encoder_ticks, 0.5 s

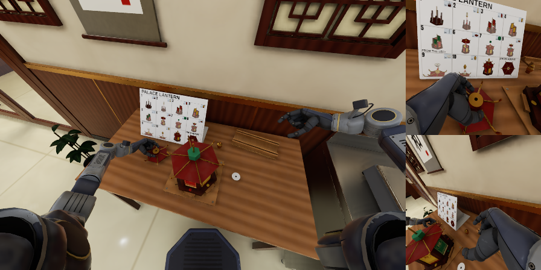R joints 83 78 -87 79 134 -64 -8, 488 -321 332, -11 78 -61, 99 14 0, 41, tips 15 8 125, 15 85 125, 7 43 74, -10 40 66, -21 39 59. L joints 50 45 -61 34 105 -59 -40, 566 280 41, -9 -70 -71, -99 12 0, 33, tips 15 -14 124, 15 -80 125, 6 -44 75, -10 -40 66, -21 -39 59. Torso joints 643. Base. Camera 110 0 740, 64 0 -77, 1 -100 0
2990,2937,1058,2943,3577,1324,1953,41,15,8,125,15,85,125,7,43,74,-10,40,66,-21,39,59,2615,2560,1349,2433,3248,1374,1590,33,15,-14,124,15,-80,125,6,-44,75,-10,-40,66,-21,-39,59,643,0,0,2048

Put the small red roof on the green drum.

2990,2937,1058,2942,3577,1324,1953,41,15,8,125,15,85,125,7,43,74,-10,40,66,-21,39,59,2616,2559,1348,2434,3248,1374,1591,21,15,-22,124,15,-71,125,6,-44,74,-10,-40,66,-21,-39,60,643,0,0,2048
